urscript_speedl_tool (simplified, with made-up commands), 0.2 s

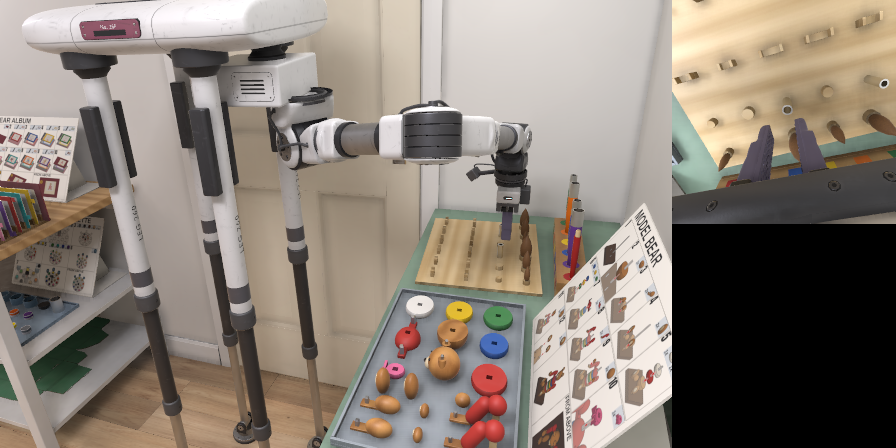R 366 535 1095, 1 100 0, 34 -1 94, 25. Base. Camera 615, -3 41 91, 100 6 0

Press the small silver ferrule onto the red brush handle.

speedl(in_tool([0.034, 0.019, 0.046, 0.00, 0.00, 0.00]), a=5)
rq_move(196)
set_base([0.000, 0.000, 0.00])
